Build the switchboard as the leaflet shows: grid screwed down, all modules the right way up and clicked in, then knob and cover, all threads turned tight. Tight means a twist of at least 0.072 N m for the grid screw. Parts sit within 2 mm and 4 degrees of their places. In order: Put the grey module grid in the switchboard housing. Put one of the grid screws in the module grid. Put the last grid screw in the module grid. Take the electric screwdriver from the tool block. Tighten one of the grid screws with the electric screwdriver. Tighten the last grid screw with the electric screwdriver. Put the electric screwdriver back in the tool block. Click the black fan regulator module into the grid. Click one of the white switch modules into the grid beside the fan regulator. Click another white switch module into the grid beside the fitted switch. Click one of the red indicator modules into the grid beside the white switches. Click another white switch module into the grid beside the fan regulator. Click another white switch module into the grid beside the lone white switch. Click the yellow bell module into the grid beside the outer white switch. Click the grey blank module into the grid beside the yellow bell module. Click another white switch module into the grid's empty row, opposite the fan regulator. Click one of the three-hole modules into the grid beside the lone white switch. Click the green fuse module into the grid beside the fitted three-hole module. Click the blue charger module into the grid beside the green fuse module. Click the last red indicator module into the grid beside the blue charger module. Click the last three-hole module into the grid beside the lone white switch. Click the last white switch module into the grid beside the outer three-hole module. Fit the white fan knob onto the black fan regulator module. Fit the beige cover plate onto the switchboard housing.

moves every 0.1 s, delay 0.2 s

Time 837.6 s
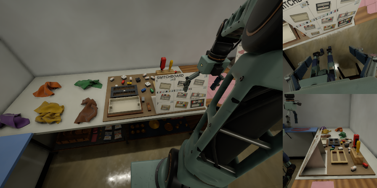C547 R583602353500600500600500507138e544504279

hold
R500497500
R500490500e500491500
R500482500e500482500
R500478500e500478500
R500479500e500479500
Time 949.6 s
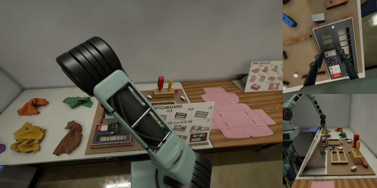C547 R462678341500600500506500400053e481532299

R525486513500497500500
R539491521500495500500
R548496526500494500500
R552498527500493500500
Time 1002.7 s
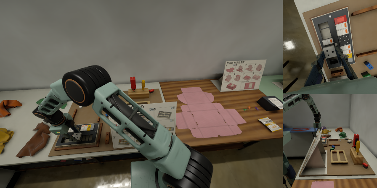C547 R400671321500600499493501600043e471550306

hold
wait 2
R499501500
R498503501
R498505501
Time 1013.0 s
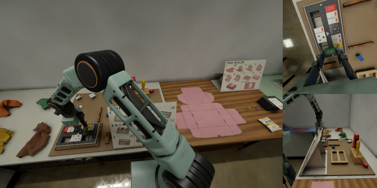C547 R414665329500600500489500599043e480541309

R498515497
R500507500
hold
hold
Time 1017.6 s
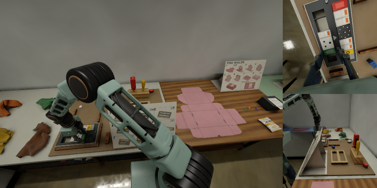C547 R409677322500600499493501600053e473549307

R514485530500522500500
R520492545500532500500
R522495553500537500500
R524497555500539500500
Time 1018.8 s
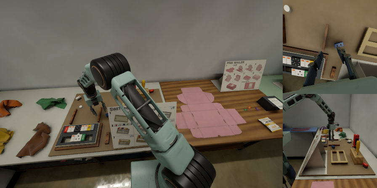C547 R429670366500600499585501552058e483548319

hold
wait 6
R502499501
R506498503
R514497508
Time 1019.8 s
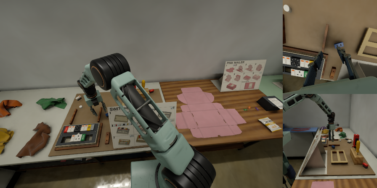C547 R429671366500600500585500553058e483549319

R521497511
R519502509
R513508506
R506509503
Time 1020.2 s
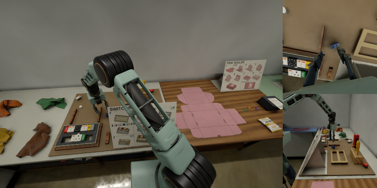C547 R433670368500600500585500553058e486546320

R502506501
hold
hold
hold
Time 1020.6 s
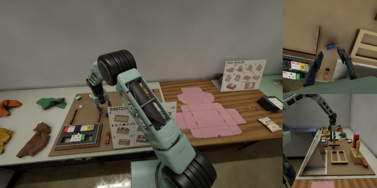C547 R438672370500600500585501553058e487547322

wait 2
R500502501
R501506501
R503513502500499500500
R503520502500498500500
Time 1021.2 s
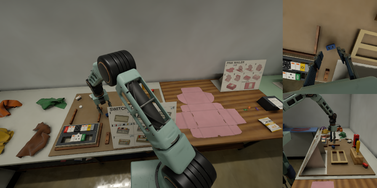C547 R438673370500600500585500553058e487548322

R502522502
R501520501501499500500
R500513500
R500507500
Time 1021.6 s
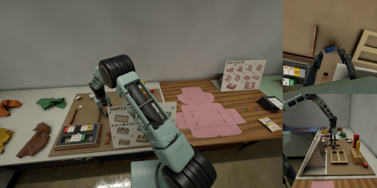C547 R439682371500600499584500554058e486552325

R500502500500500500500
hold
hold
R500500500500500500476
hold
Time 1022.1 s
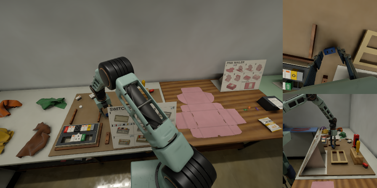C547 R439684371500600500584500555058e485554325

hold
hold
hold
hold
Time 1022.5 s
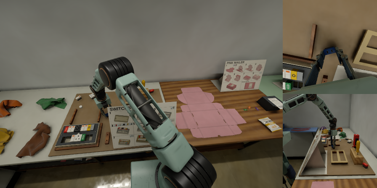C547 R439684371500600500584500555044e485554325

hold
hold
R500498500
R500495500
R499485499500499500500
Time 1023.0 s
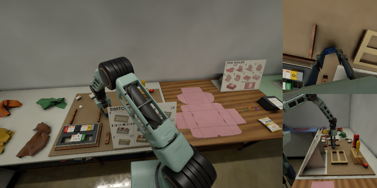C547 R439684371500600500584500555043e485554325

R496476495500497500500
R489475485500490500500
R481477473500481500500
R477481461500474499500
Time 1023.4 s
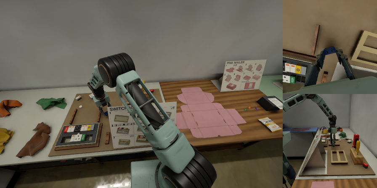C547 R438678370500600500583500556043e486550323

R477486453499471499500
R478488450499469499500
R479487449499469500500
R479487448500469500500
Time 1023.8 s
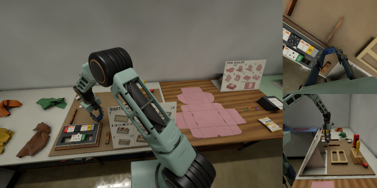C547 R428669352500600500552500585043e485543316

R480489448500470500500
R483496457499474499500
R486504466499479499500
R492515481499488500500
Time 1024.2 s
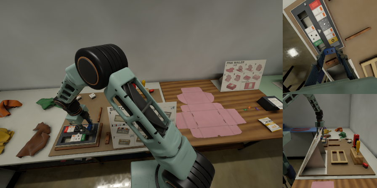C547 R419664330500600501508499600043e483537308

R496520493
R499515499
R499507500500500501500
hold
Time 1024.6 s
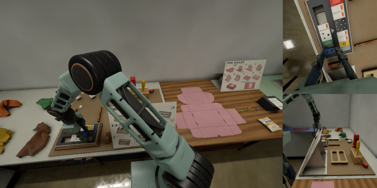C547 R416670322500600500493500600043e479540306

hold
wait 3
R500501500
R499503500
R498505500500499500500
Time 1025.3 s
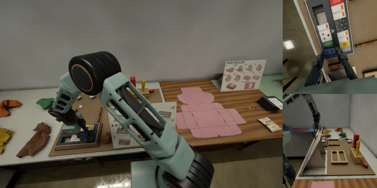C547 R415671322500600500493500600043e478541307

R498506500
R499505500
R500505501
R500506500
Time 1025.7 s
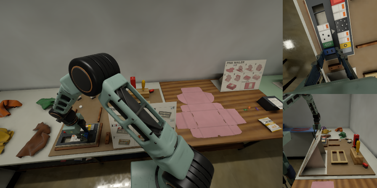C547 R415673322500600500492500600043e477542307

R500506500
R501506500
R501508500
R501508500
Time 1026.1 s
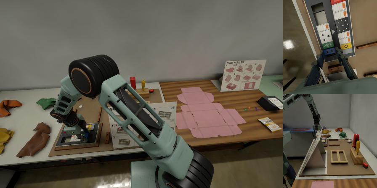C547 R415675322500600500492500600043e476544308

R501507500
R501509500
R501511500500500499500
R499501500500500500500
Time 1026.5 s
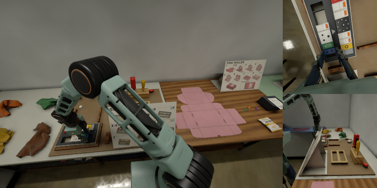C547 R415677322499600500492500600043e476545308

R500497500500500500500
hold
hold
hold
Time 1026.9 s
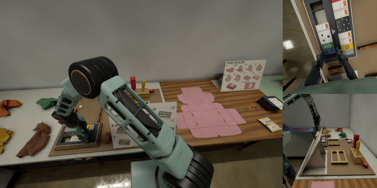C547 R415678322499600500492500600043e476545308

hold
R500500500
hold
R500499500
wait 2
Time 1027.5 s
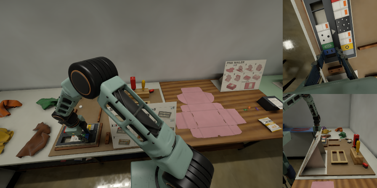C547 R415678322499600500492500600043e476545308

R500500500
hold
hold
hold
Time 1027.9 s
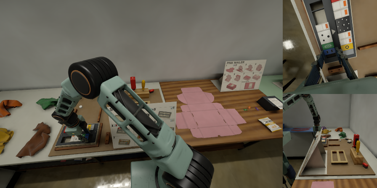C547 R415678322499600500492500600043e476545308

R500500500500500500510
hold
hold
hold
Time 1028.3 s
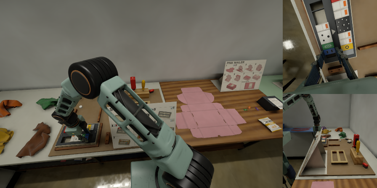C547 R415678322499600500492500600048e476545308

R500499500
R501497500
R501492501
R501485505500500499500
R502482514500500499476
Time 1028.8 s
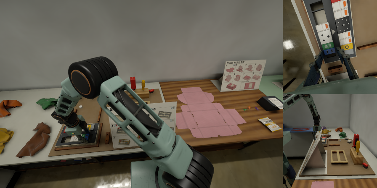C547 R415677322499600500492500600053e476545308

R504486530
R507493545
R508498553
R509500556
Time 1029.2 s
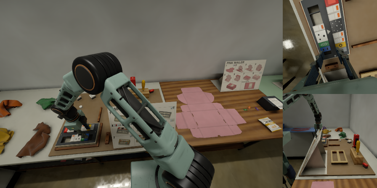C547 R416671327500600500492500600048e479543310

R509500557
R510500556
R514500552
R523500546
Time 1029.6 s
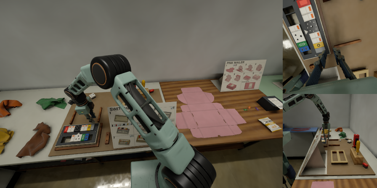C547 R420670354500600500492500600029e484550321

R537500533
R548499523
R555499518
R557500516
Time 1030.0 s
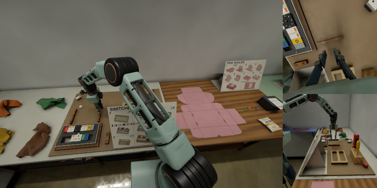C547 R428670372500600500492500600029e491554329

R556500514
R556500514
R556500515
R558500516
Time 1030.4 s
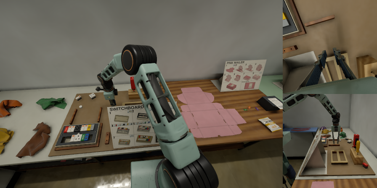C547 R455670380500600500492500600029e505545332

R558500515
R555500514
R548500513
R539500510
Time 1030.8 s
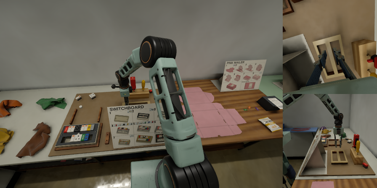C547 R480670387500600501492499600029e520541334

R524500506
R509500503
R502500501
hold
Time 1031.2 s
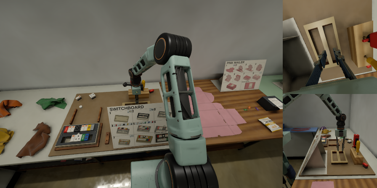C547 R497670391500600500492500600029e530540335

hold
hold
B501500500
B506500500
B511500500
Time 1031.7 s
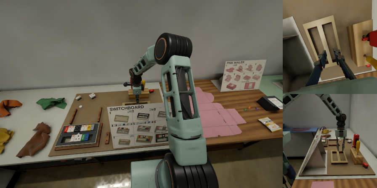C547 R498670391500600501492499600029e530540335

R500501501499500500500 B510499500
hold
R500499499
hold
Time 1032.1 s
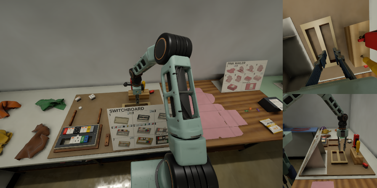C547 R498670391500600500492500600029e530540335

hold
hold
hold
R500499500
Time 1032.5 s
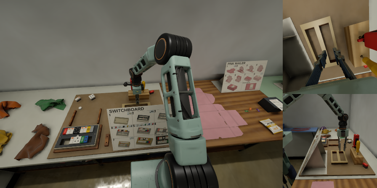C547 R498670391500600500492500600029e530540335

R502498502
R511496507
R522495514
R534497522
R542500528
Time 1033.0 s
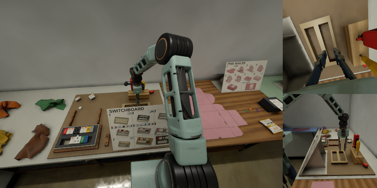C547 R499669392500600500492500600029e531540335

R546501531500499500500
R545501533500498500500
R536501539500493500500
R526501545500487500500
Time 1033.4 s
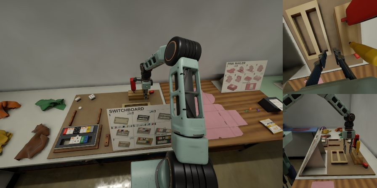C547 R517668404500600500491500600029e541545338

R517502548501483500500
R509503548501481500500
R505506539501484499500
R503510527501489499500
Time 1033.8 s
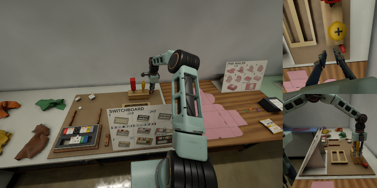C547 R529669420500600499478501598029e546560346

R501508514502494500500
R500505505
R500501502
hold
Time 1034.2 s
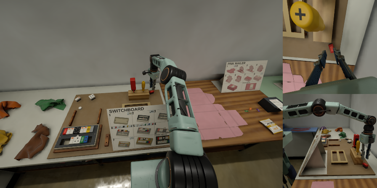C547 R532672435500600499458501591029e542579351

hold
hold
hold
R500502501
R500505503499499500500
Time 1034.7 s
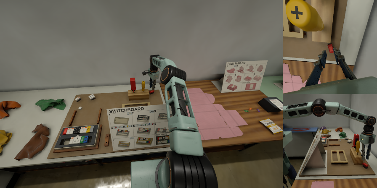C547 R532673435500600500458500591029e542578351

R500510504499498500500
R500514503
R500515501
R500515501
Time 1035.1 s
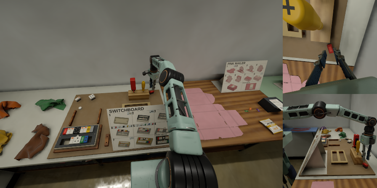C547 R532674436500600500457500590029e541583352

R500515500
R500513501
R500510500
R500506500
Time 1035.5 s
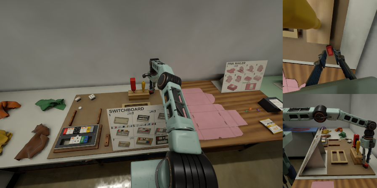C547 R532681437500600499456501590029e540589352

hold
hold
R500500501500500500483
hold
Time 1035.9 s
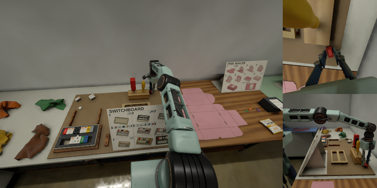C547 R532684437500600499456500590029e540591352

hold
hold
hold
hold
